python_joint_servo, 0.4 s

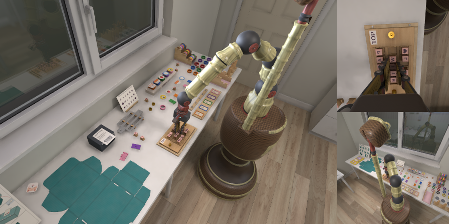R joints -67 15 37 92 0 37 138, 245 494 52, 0 -1 -100, -95 -31 1, 17. Torso joints 123. Base. Camera -306 1141 1085, 50 -48 -72, -64 -77 7
arm.servo_j([-1.162, 0.257, 0.649, 1.602, -0.002, 0.641, 2.414])
arm.gripper.move(0.017)
torso.move(0.123)
base.move(0.000, 0.000, 0.000)

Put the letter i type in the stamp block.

arm.servo_j([-1.161, 0.258, 0.650, 1.602, 0.000, 0.638, 2.413])
arm.gripper.move(0.032)
